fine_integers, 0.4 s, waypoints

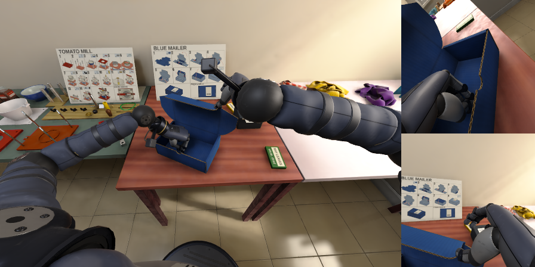R 525 67 266, 38 47 -80, 92 -21 32, 50, tips 15 14 124, 24 79 126, 6 80 126, -10 40 66, -21 39 60. L 470 204 15, 1 -1 -100, -46 89 -1, 0, tips 15 -50 118, 24 -43 123, 6 -35 121, -10 -42 60, -22 -41 55. Base. Camera 124 21 523, 66 19 -73, 28 -96 0
52524,6737,26574,-21616,-19106,-9576,4999,1520,1437,12440,2390,7902,12553,616,7969,12555,-982,3971,6619,-2111,3883,5966,47049,20421,1518,-7457,30460,-116,0,1475,-5022,11759,2395,-4317,12276,563,-3522,12052,-969,-4168,6047,-2154,-4056,5488,0,0,0

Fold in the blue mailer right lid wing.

57627,1228,24794,-19168,-16856,-10622,5017,1525,1449,12441,2388,7922,12555,606,7978,12530,-985,3979,6618,-2086,3874,5971,47096,20593,240,-7452,30507,24,0,853,-4474,11887,2989,-5217,12646,-45,-4901,12865,-976,-4167,6044,-2123,-4057,5503,-4,-1,3
